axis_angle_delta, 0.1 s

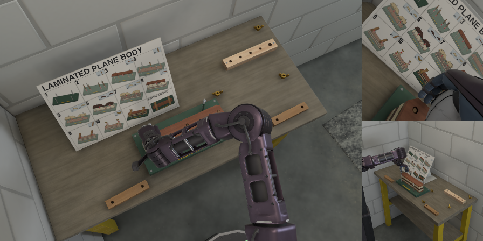R 304 -571 118, 0 0 -100, 26 -97 0, 40, tips 13 13 105, 18 66 106, 3 66 105, -11 66 102, -23 68 92. Base. Camera 268 -239 1177, -8 -34 -94, -98 19 1

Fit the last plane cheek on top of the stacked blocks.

position: 0.0 0.0 -0.1; rotation: -0.26 -0.80 0.54 0.1; gripper: 3.5; thumb: 0.0 0.5 -0.1; index: 0.0 -0.3 -0.1; middle: 0.0 -0.2 0.0; ring: 0.0 -0.2 0.0; little: 0.0 -0.2 0.0
base: 0.0 0.0 0.0
